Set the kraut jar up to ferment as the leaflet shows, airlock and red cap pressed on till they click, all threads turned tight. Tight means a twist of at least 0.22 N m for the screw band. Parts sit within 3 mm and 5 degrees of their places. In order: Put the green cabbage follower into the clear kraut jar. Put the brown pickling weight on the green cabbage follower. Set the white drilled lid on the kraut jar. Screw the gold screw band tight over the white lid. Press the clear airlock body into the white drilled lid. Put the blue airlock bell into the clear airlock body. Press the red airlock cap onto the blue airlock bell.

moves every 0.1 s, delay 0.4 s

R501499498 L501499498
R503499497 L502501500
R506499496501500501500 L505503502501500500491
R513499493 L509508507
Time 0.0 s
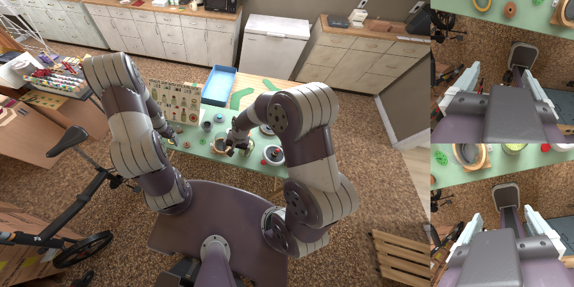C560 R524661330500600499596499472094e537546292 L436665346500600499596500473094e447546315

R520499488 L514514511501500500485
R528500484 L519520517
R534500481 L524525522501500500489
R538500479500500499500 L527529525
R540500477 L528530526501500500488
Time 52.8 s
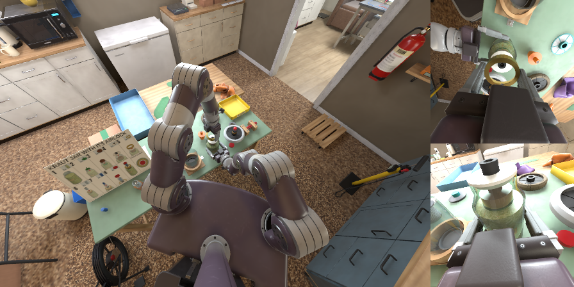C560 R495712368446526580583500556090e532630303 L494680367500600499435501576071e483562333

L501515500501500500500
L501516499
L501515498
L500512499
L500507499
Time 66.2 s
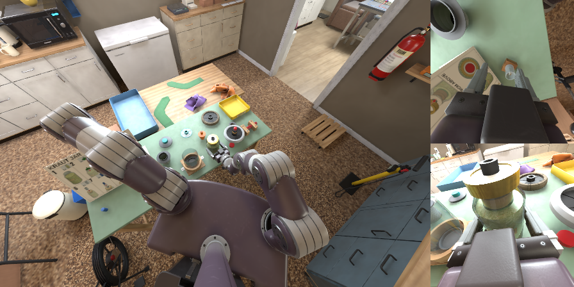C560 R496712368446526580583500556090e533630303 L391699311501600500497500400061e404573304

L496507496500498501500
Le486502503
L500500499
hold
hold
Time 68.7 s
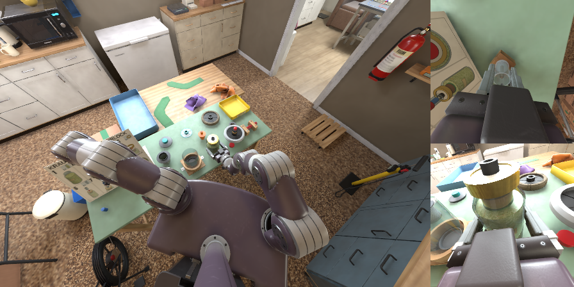C560 R496712368446526580583500556090e534630303 L380720304500600500516500401033e394594299

hold
L500496499
L500493499
L501486499
L503479499
L508472502
L515468507
L526473514
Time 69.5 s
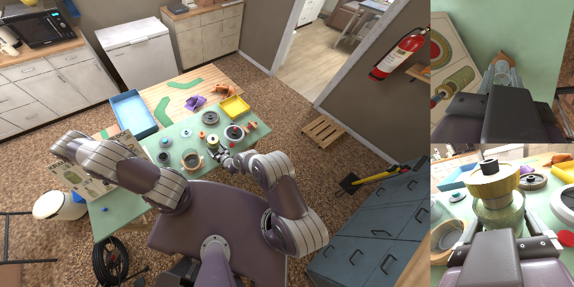C560 R496712368446525580583500556090e534631303 L380719304500600500516500401033e395593299

L536479519500499499500
L541482521
L544483522
L544483523
L544483522e535484521
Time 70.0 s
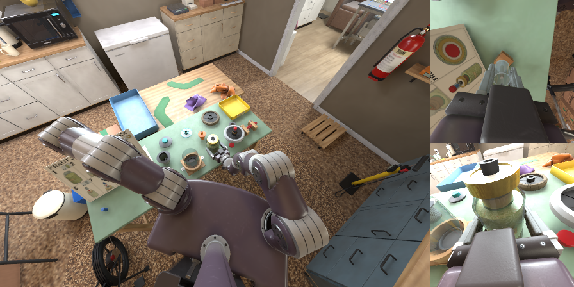C560 R496712368446525580583500555090e533631304 L387705308500600500516500401033e401579302

L544483523500500500500
L544482523
L543481523
L543481524
L543481525
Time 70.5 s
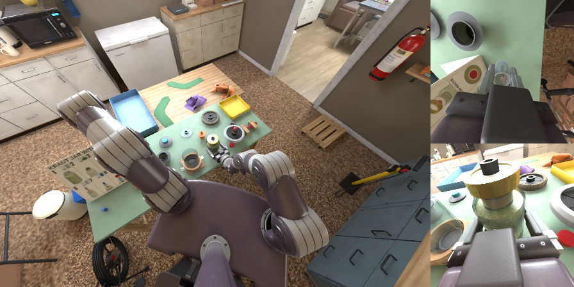C560 R496711368446525580583500555090e533630303 L409695320500600500517500401033e417568314

L543481525500499499500
L544480525
L544480525
L544481524
L544482524
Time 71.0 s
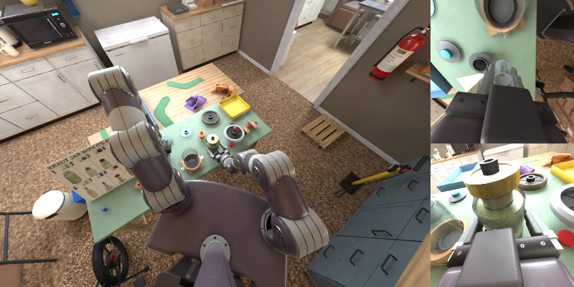C560 R495711368446525580583500555090e533630303 L433685333499600500517500401033e437558326

L545483523500500499500
L546484523
L546484523
L545484522
L544485521
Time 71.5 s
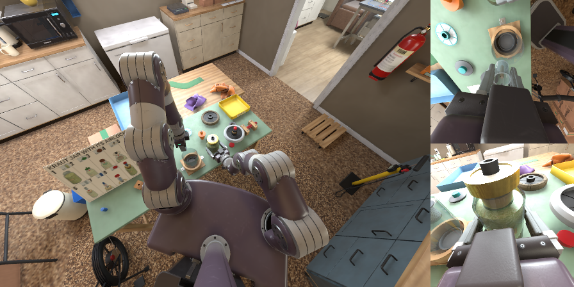C560 R495711368446525580583500556090e533630303 L456676346499600500518500402033e459551327

L542486521
L538490519
L532496515500499499500
L522505510
L512512505
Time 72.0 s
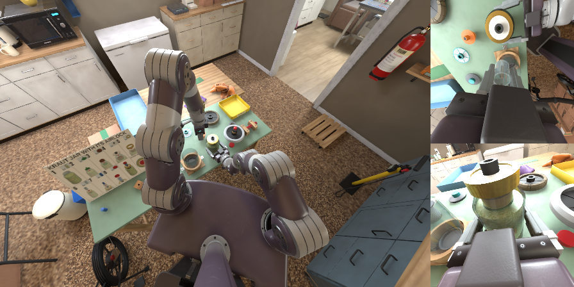C560 R495711368446525580583500556090e533630303 L480667359499600500518500402033e474549325

L505511502
L502507500
hold
hold
hold
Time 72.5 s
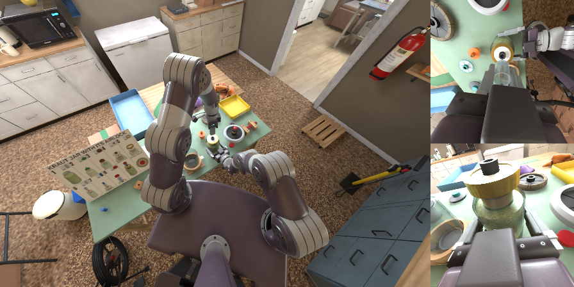C560 R495711368446525580583500556090e532630303 L494668367499600500519500402033e481554328

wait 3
L500501498
L500504498
L500509498
L500512498
L501512498
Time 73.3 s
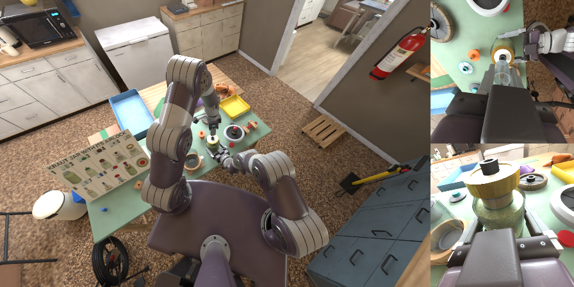C560 R495711368446525580583500556090e533630303 L494670367500600500519500402033e482555329

L501510498
L500506498
L500503499
hold
hold
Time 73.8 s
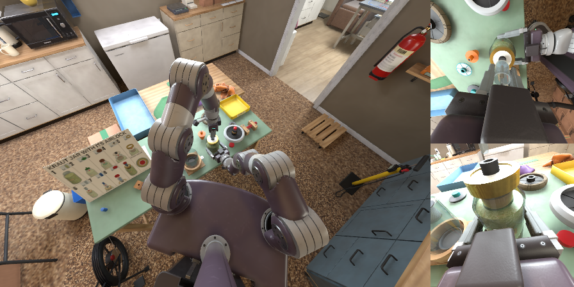C560 R495711368446525580583500556090e533630303 L494675367500600500519500402033e483558332

hold
L500500499
L500502499
L500505498
L500507498
L500507499
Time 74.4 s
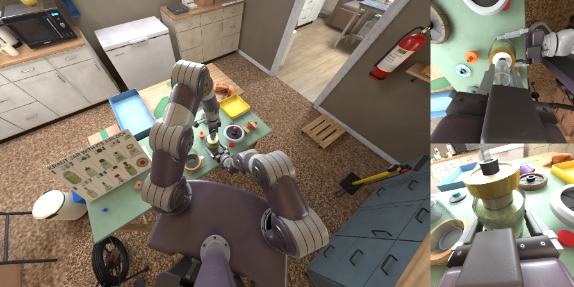C560 R495711368446526580583500556090e533630303 L494678367500600500519500402033e483560333

L500506499
L500507499
L500509499
L500509499
L500510498
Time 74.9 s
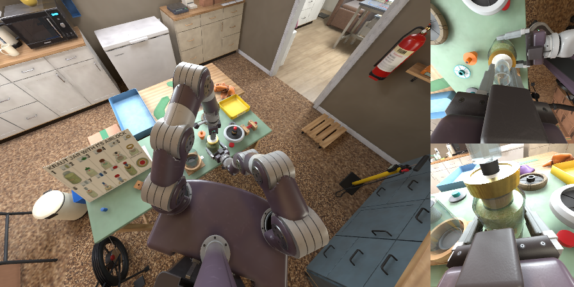C560 R495711368446526580583500556090e532630303 L494681367500600500519500402033e483562334

hold
hold
L499509498
L499507498
L499504498
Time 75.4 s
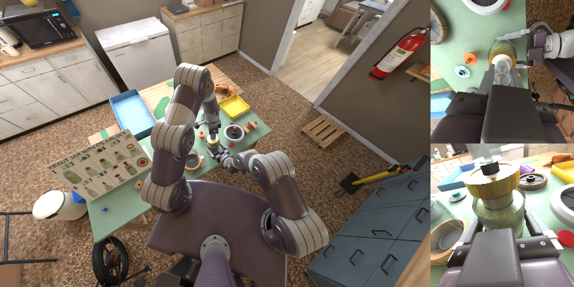C560 R495711369446526580583500556090e533630304 L494681368500600500519500402033e484563335

L499501498
L499499498
L500497498
hold
hold
L500497498500500500517
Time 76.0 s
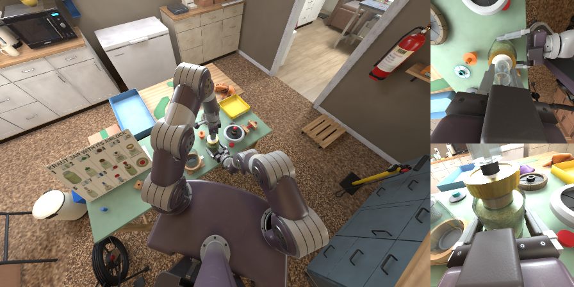C560 R495711368446526580583500556090e532630303 L494681367500600500519500402033e484562334

hold
hold
L500499499
hold
hold
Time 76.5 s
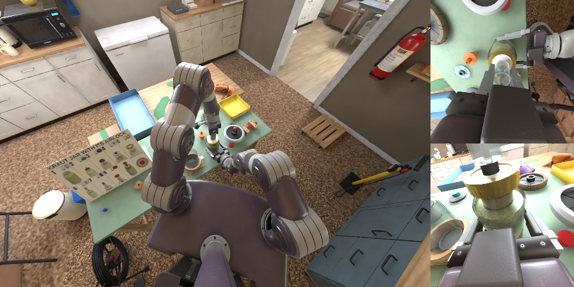C560 R495711368446526580583500556090e533630303 L494681367500600500519500402045e484562334

hold
R500499499500500500510 L501497499
L500494499
L500487498
R501499498 L500481498
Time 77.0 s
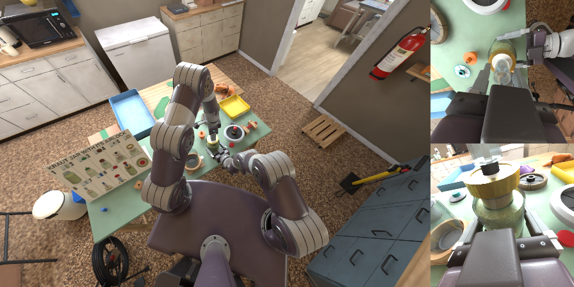C560 R495711368446525580583500556090e533630303 L494680367500600500519500402050e483562334

R502499496 L497475496500499500500
R503498494 L491472493500497500500
R507496489 L480481486500493500500
R512495483 L469494479499489500500
R517494476 L462504476499487500500
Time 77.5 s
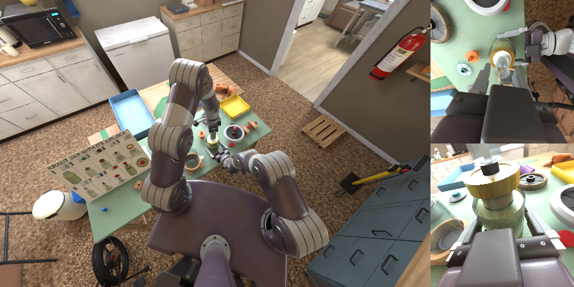C560 R495711368446526580583500556094e533630303 L494674366500600500519500402050e483558331

R521492470 L458509475500486500500
R527490468500502500500 L457512473500485501500
R531488472501505500500 L456513471500484501497
R533487489501511501500 L455513471500484501500
R533487506501516501500 L455513472500485501500
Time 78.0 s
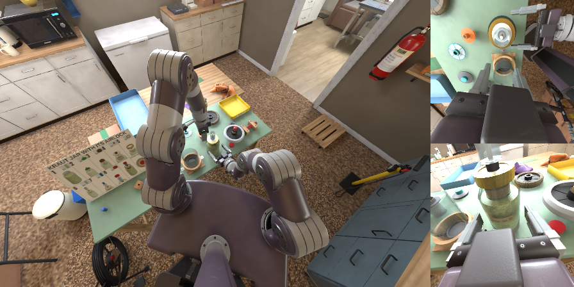C560 R502709359446526580583500556094e535626302 L479669357501600500537500407050e474549326

R533487513500518500500 L455513473500485501500
R534488513499518500500 L455513472500484501500
R534495511495516498500 L455513471499484501500
R533502508489514497500 L455513470500485501500
R531507505485511497500 L455513470500485501500
